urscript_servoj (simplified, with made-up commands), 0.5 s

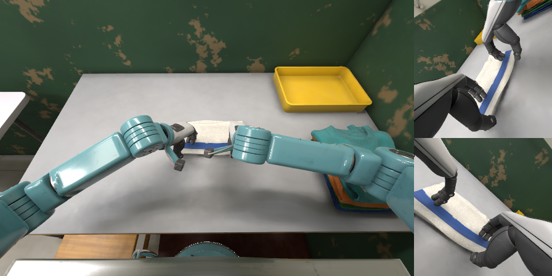R joints 57 29 -78 118 15 -95 84, 454 -83 32, 2 0 -100, 99 -10 2, 39, tips 15 20 124, 21 74 125, 4 74 125. L joints 40 30 -55 118 22 -76 35, 452 67 32, 2 -1 -100, -88 48 -2, 43, tips 15 -18 124, 21 -76 125, 4 -76 125. Torso joints 270. Base. Head 0 56. Camera 154 0 532, 56 0 -83, 0 -100 0
right: servoj([0.9910, 0.5006, -1.3615, 2.0536, 0.2581, -1.6508, 1.4672])
right: rq_move(152)
right: set_thumb([0.015, 0.020, 0.124])
right: set_index([0.021, 0.074, 0.125])
right: set_middle([0.004, 0.074, 0.125])
left: servoj([0.6922, 0.5185, -0.9628, 2.0616, 0.3842, -1.3288, 0.6152])
left: rq_move(140)
left: set_thumb([0.015, -0.018, 0.124])
left: set_index([0.021, -0.076, 0.125])
left: set_middle([0.004, -0.076, 0.125])
set_torso([0.270])
set_base([0.000, 0.000, 0.0000])
set_head([0.0005, 0.9797])

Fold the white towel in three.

right: servoj([0.9454, 0.5002, -1.4222, 2.0265, 0.1053, -1.6019, 1.5114])
right: rq_move(151)
right: set_index([0.021, 0.073, 0.125])
right: set_middle([0.004, 0.073, 0.125])
left: servoj([0.6292, 0.5454, -0.9670, 2.0638, 0.2934, -1.2091, 0.6308])
left: set_thumb([0.015, -0.017, 0.124])
set_head([0.0007, 0.9784])
